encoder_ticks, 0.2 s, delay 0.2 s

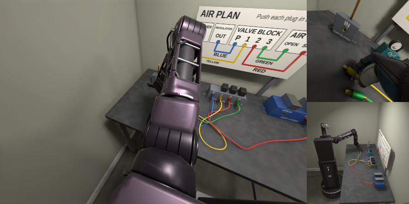R joints -6 116 -64 111 -138 40 -18, 183 -594 13, 12 -2 -99, -29 -96 -2, 9, tips 13 27 104, 20 51 105, 5 47 105, -8 34 53, -17 33 47. Torso joints 663. Base. Head -71 48. Camera 75 -78 533, 22 -63 -74, -95 -32 0
1976,3371,1319,3308,475,2500,1846,9,13,27,104,20,51,105,5,47,105,-8,34,53,-17,33,47,663,0,0,2048,1239,2592

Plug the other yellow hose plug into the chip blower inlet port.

1978,3407,1319,3325,501,2486,1835,0,14,44,98,19,44,102,5,38,101,-8,34,50,-17,33,45,664,0,0,2048,1239,2592
